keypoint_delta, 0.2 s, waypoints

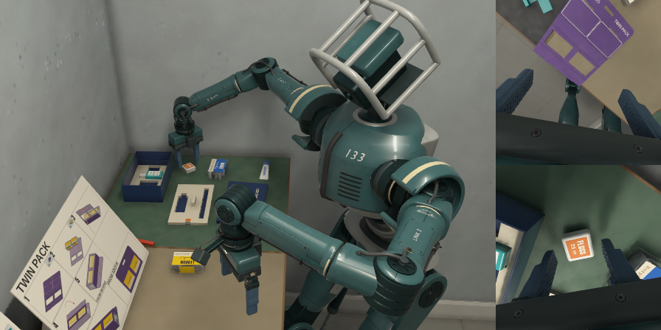R -227 1023 1637, 0 100 0, 80 0 60, 58. L -32 804 802, 0 100 0, -43 0 90, 110. Base. Camera 1061, -1 54 84, 100 2 0

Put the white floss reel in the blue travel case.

R500513501500500498500501498 L500500500 B500500500
